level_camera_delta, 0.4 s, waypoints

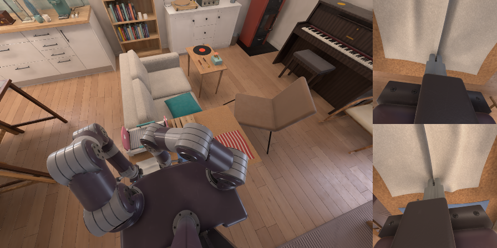R -122 919 205, 0 100 0, -31 0 95, 2. L -313 919 147, 1 100 -1, 31 -1 -95, 2. Base. Camera 937, 0 85 52, 100 0 0

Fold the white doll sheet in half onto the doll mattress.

R501460500500500500498 L500458500500500500498 B500500500
